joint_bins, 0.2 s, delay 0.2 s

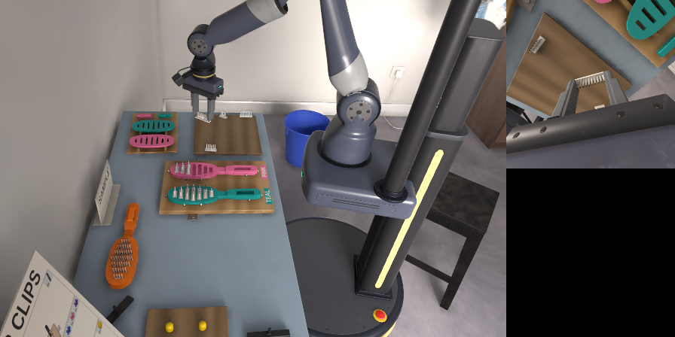R joints 0 33 91 -1 56 -70, 494 -5 74, 0 -1 -100, 94 -35 1, 42. Torso joints 432. Base. Camera 237 1003 717, 7 -77 -63, -99 -15 8

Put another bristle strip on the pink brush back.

104 129 127 127 129 202 74 128 128 128 128
